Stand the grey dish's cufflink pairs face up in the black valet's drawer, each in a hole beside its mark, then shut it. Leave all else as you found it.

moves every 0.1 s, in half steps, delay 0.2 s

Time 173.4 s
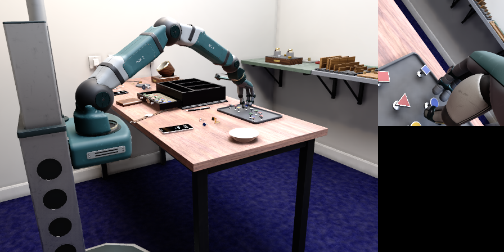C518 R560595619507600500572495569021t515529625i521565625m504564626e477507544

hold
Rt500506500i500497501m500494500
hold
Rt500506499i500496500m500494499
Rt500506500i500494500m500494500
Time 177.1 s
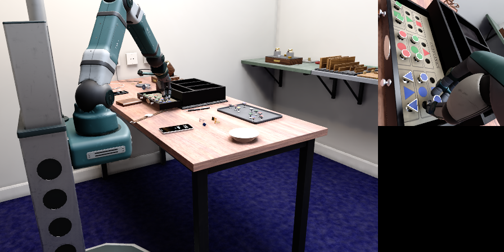C518 R465588640506600503525495597009t516535624i521560626m504558626e437482543

hold
R498504500
R498508498
R498508498500500500500
R500508498
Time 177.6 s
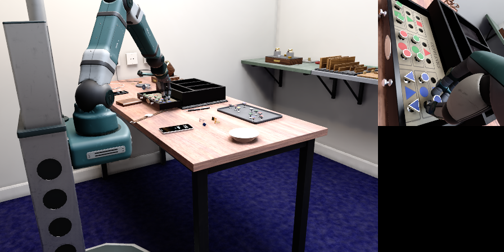C518 R465588640506600504525495597009t516535624i521560626m504558626e437482543

hold
R500502500
hold
hold
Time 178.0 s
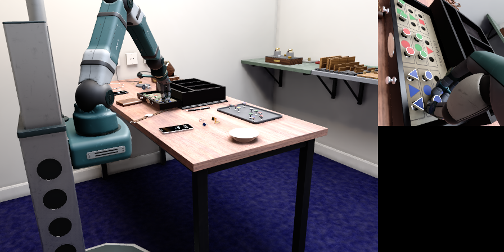C518 R464590639506600504525495597009t516535624i521560626m504558626e437483544

R500504500
R500508500t500504499i500497499
Rt500501500i500499500m500499500
Rt500499500i500501500m500501500
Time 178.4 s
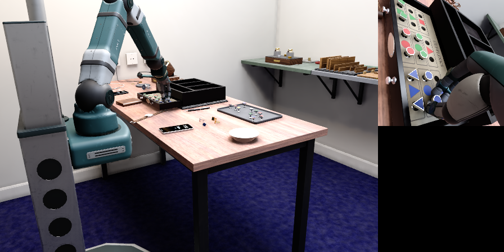C518 R464590639506600504525495597009t516535624i521560626m504558626e437483544

Rt500497500i500503500m500504500
Rt500497500i500504500m500504500
Rm500503500
Rt500498500i500501500
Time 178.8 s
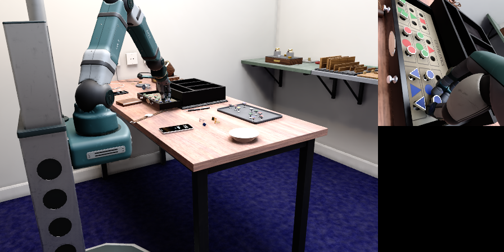C518 R464591639506600504525495597013t516533625i521562626m504560626e437483544

hold
R502496498t500495500i500503500m500505500
R503476495
R509458486500502500500
R530464457500506498500
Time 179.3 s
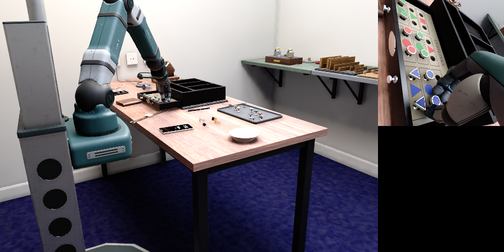C518 R465591639506600504525495597019t516530625i521565626m504564626e437483544

R553486432499510496500t499499500
R578498431497512495500
R593502448497514495500
R605502474497514495500
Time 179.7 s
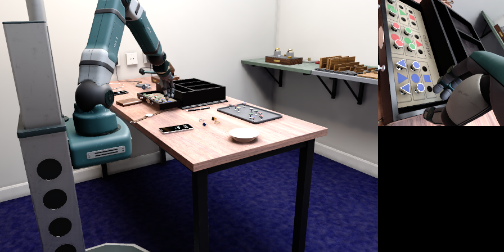C518 R471585631507600504529494595026t516527625i521568626m504568626e437478536

R613500495497512495500
R615500505497512495500
R614500507497512495500
R614500509497510496500
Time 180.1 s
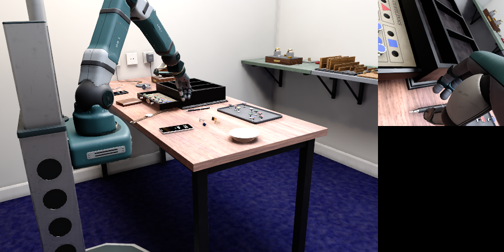C518 R492585624511599500538495592026t515526625i521568626m504568626e444479536

R612502509497508495500
R612502509499508494500
R612500509499508494500
R608504510497508496500
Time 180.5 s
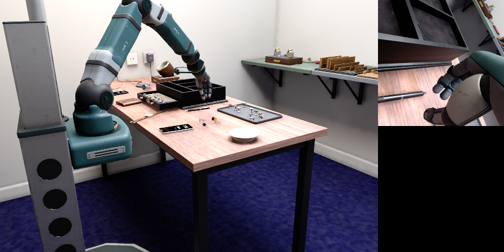C518 R516585627514599497545497589026t515526625i521568626m504568626e454487541

R598510508497506496500
R564522505
R531530502
R510522500502500498500
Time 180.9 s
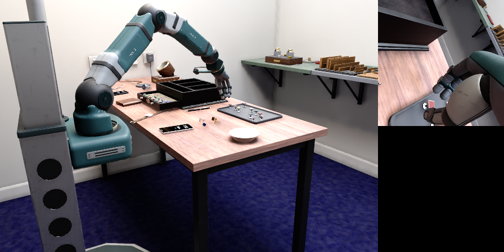C518 R538586629516599494550498587026t515526625i521568626m504568626e465497545

R504510499
hold
hold
R501510504
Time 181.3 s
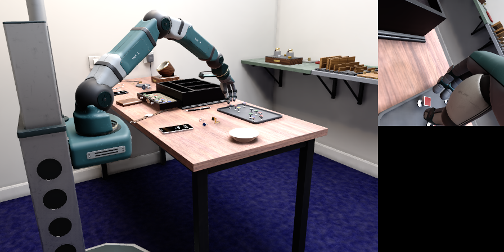C518 R542591629517598494550497586026t515526625i521568626m504568626e468501547

R501522506
R501526506
R500520502
R500510500
